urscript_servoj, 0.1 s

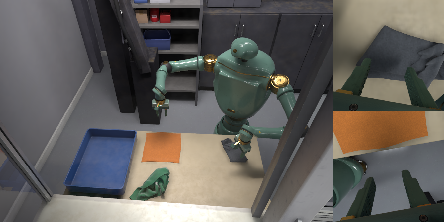R joints 89 58 -77 92 124 -116 -141, 518 -362 162, -1 0 -100, 54 -84 -1, 44. L joints 75 45 -79 108 110 -105 57, 450 188 65, -5 -8 -100, -59 -80 10, 56. Torso joints 297. Base. Camera 1465 401 1334, -58 -44 -68, -57 82 -4
servoj([1.5570, 1.0208, -1.3484, 1.6039, 2.1720, -2.0330, -2.4596]) # right
rq_move(153) # right
servoj([1.3099, 0.7927, -1.3731, 1.8860, 1.9260, -1.8314, 0.9996]) # left
rq_move(125) # left
set_torso([0.297])
set_base([0.000, 0.000, 0.0000])

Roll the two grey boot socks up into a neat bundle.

servoj([1.2992, 0.8227, -1.3402, 1.7991, 1.9514, -1.8179, 0.8715]) # left
set_base([0.000, 0.000, 0.0003])
